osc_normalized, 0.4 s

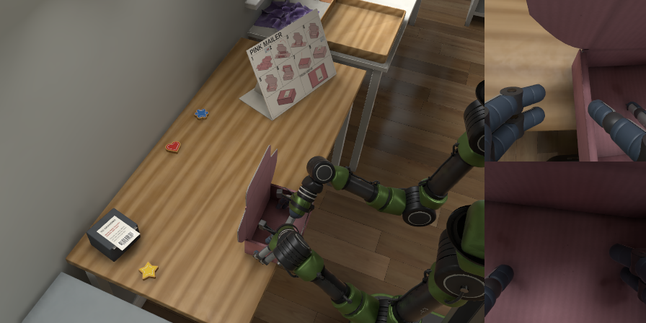R 565 -25 808, 46 9 -88, 26 -97 4, 92, tips 0 -56 145, 12 47 146, -12 58 146. L 552 149 894, 50 -9 -86, -10 -99 5, 39, tips 0 30 147, 12 -26 146, -12 -26 147. Base. Camera 290 892 2156, 27 -61 -75, -91 -41 0

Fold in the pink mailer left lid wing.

[-0.006, 0.018, -0.060, 0.003, 0.010, -0.021, -0.28, 0.000, 0.028, 0.005, 0.000, 0.000, 0.000, 0.000, -0.011, 0.001, 0.121, 0.154, 0.033, 0.009, -0.536, -0.458, 0.43, 0.000, 0.000, 0.000, 0.000, 0.000, 0.000, 0.000, 0.000, 0.000, 0.000, 0.000, 0.000]
